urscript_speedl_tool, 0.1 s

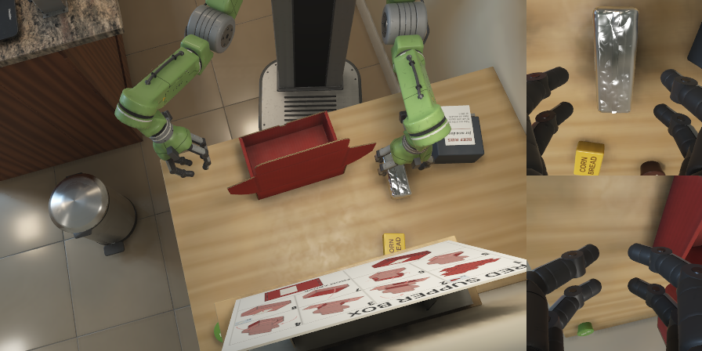R -262 1121 376, 33 92 -21, 91 -25 35, 25, tips 18 -21 147, 18 20 146, -18 21 147, -18 -21 146. L 271 1155 377, 0 100 0, 99 0 14, 82, tips 19 49 147, 18 -49 146, -18 -49 147, -18 48 147. Base. Camera 1253, -7 95 29, 100 8 0

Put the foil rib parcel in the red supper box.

speedl(in_tool([0.000, 0.000, 0.000, 0.00, 0.00, 0.00]), a=5) # right
rq_move(205) # right
set_thumb([0.000, 0.000, 0.000]) # right
set_index([0.000, 0.000, 0.000]) # right
set_middle([0.000, 0.000, 0.000]) # right
set_ring([0.000, 0.000, 0.000]) # right
speedl(in_tool([0.005, 0.011, 0.195, -0.03, 0.01, 0.09]), a=5) # left
rq_move(124) # left
set_thumb([0.000, -0.050, 0.000]) # left
set_index([0.000, 0.080, 0.000]) # left
set_middle([0.000, 0.080, 0.000]) # left
set_ring([0.000, -0.080, 0.000]) # left
set_base([0.000, 0.000, 0.00])
